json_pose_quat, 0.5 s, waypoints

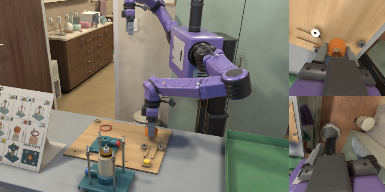R 360 -224 399, 0 0 -100, 0 -100 0, 94. L 330 324 59, 0 0 -100, -21 -98 0, 56. Base. Camera 552 1303 676, -17 -90 -41, -98 18 3
{"right": {"position": [0.360, -0.224, 0.399], "rotation": [0.000, 1.000, 0.000, 0.000], "gripper": 0.094}, "left": {"position": [0.330, 0.324, 0.059], "rotation": [0.001, -0.994, 0.107, -0.002], "gripper": 0.056}, "base": [0.000, 0.000, 0.000]}

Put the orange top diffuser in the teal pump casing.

{"right": {"position": [0.360, -0.225, 0.399]}, "left": {"position": [0.433, 0.441, 0.201], "rotation": [0.001, -0.994, 0.107, -0.001], "gripper": 0.050}}
